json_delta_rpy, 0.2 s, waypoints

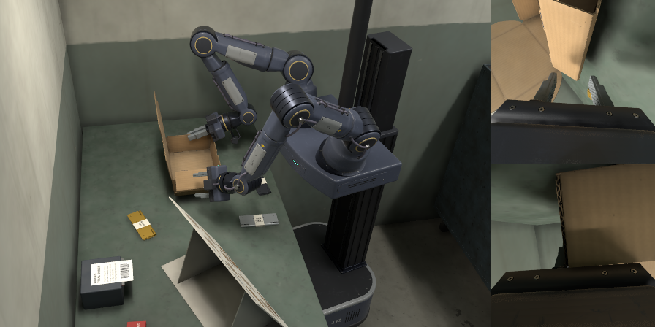R 436 -277 72, 92 -20 -34, 22 98 2, 8. L 517 24 101, 42 -73 -53, 14 63 -76, 55. Base. Camera 977 1318 1307, -34 -70 -63, -91 41 4

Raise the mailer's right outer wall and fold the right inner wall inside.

{"right": {"position": {"x": 0.0, "y": 0.1, "z": 0.2}, "rotation": {"roll": 0.2, "pitch": -0.1, "yaw": 0.0}, "grip": 0.04}, "left": {"position": {"x": -3.0, "y": -13.9, "z": -13.8}, "rotation": {"roll": -0.7, "pitch": 0.1, "yaw": 0.0}}}
